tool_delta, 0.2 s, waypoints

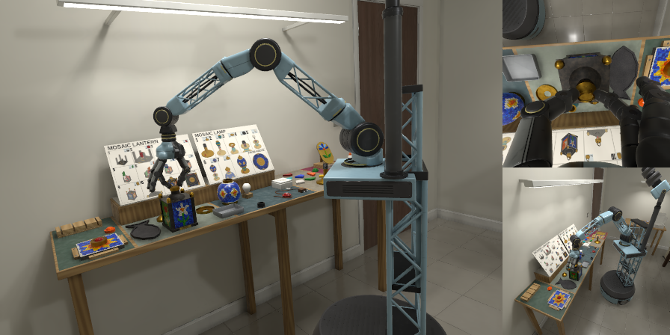R -355 309 1357, -3 100 -1, -89 -3 -45, 23, tips 0 -24 175, 30 96 176, 0 22 178, -30 95 176. Base. Camera 502, -2 20 98, 100 9 0

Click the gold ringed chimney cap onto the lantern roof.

R500500510500500500486t500510497i500500500m500483494r500500500 B500500500
